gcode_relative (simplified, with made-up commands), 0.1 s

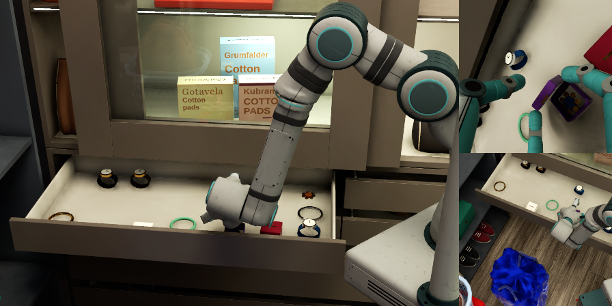R 587 151 86, 61 -54 -58, -43 39 -82, 66, tips 0 -27 179, 44 26 179, -44 25 179. Camera -565 1025 1017, 71 -53 -48, -60 -80 -1

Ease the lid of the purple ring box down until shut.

G91 G1 X3.3 Y-2.3 Z3.0 A1.0 B1.1 C0.3 S66.0
